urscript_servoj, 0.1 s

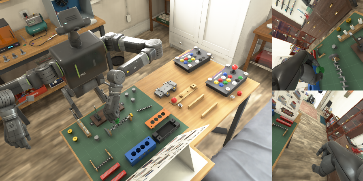R joints 112 100 -75 125 80 -86 40, 371 -460 992, 0 0 -100, 95 -30 0, 19, tips 14 23 124, 15 71 126, 6 43 74, -10 41 66, -22 39 60. L joints 105 20 -89 103 75 -58 9, 488 -76 925, 28 7 -96, -26 97 0, 13, tips 15 -27 124, 15 -64 126, 7 -45 65, -10 -41 58, -22 -41 53. Torso joints 194. Base. Camera 1085 -320 1735, -59 39 -70, 63 77 -10
servoj([1.9483, 1.7517, -1.3152, 2.1758, 1.3879, -1.4993, 0.6978]) # right
rq_move(205) # right
set_thumb([0.014, 0.023, 0.124]) # right
set_index([0.015, 0.071, 0.126]) # right
set_middle([0.006, 0.043, 0.074]) # right
set_ring([-0.010, 0.041, 0.066]) # right
set_little([-0.022, 0.039, 0.060]) # right
servoj([1.8349, 0.3449, -1.5474, 1.8004, 1.3023, -1.0037, 0.1585]) # left
rq_move(221) # left
set_thumb([0.015, -0.027, 0.124]) # left
set_index([0.015, -0.064, 0.126]) # left
set_middle([0.007, -0.045, 0.065]) # left
set_ring([-0.010, -0.041, 0.058]) # left
set_little([-0.022, -0.041, 0.053]) # left
set_torso([0.194])
set_base([0.000, 0.000, 0.0000])

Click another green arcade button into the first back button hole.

set_thumb([0.015, 0.024, 0.124]) # right
set_index([0.015, 0.070, 0.126]) # right
set_ring([-0.010, 0.040, 0.065]) # right
set_little([-0.021, 0.040, 0.059]) # right
servoj([1.8480, 0.4787, -1.5360, 1.9088, 1.3020, -1.0322, 0.1930]) # left
rq_move(255) # left
set_thumb([0.015, -0.035, 0.122]) # left
set_index([0.016, -0.056, 0.123]) # left
set_little([-0.021, -0.040, 0.053]) # left
